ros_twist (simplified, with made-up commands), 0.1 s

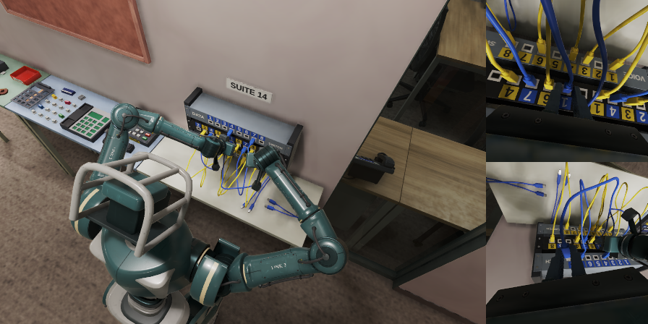R 446 -174 1107, 48 21 -85, -39 92 1, 14. L 564 15 981, 73 0 -68, 0 100 0, 22. Base. Camera -128 -345 1929, 54 23 -81, 44 -90 4

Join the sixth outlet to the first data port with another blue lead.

right_twist: {linear: {x: 0.000, y: 0.000, z: 0.000}, angular: {x: 0.00, y: 0.00, z: 0.00}}
right_gripper: {position: 0.000}
left_twist: {linear: {x: -0.142, y: 0.003, z: 0.137}, angular: {x: 0.00, y: 0.18, z: -0.17}}
left_gripper: {position: 0.022}
cmd_vel: {linear: {x: 0.000, y: 0.000}, angular: {z: 0.00}}
